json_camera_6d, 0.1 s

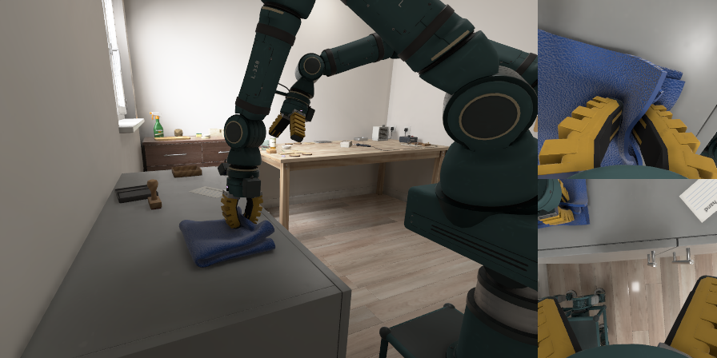R 40 -112 744, -35 93 7, -43 -23 87, 87. L -61 93 604, -6 98 21, 88 -5 47, 12. Camera 1107, 0 -97 -25
{"right": {"position": [0.040, -0.112, 0.744], "rotation": [-0.829, -0.278, -0.485, -0.434, -0.227, 0.872], "gripper": 0.087}, "left": {"position": [-0.061, 0.093, 0.604], "rotation": [-0.472, -0.216, 0.855, 0.880, -0.049, 0.473], "gripper": 0.012}}

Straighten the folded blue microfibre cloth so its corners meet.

{"right": {"position": [0.040, -0.112, 0.744], "rotation": [-0.829, -0.278, -0.485, -0.434, -0.226, 0.872], "gripper": 0.087}, "left": {"position": [-0.067, 0.095, 0.602], "rotation": [-0.471, -0.216, 0.855, 0.880, -0.048, 0.473], "gripper": 0.006}}
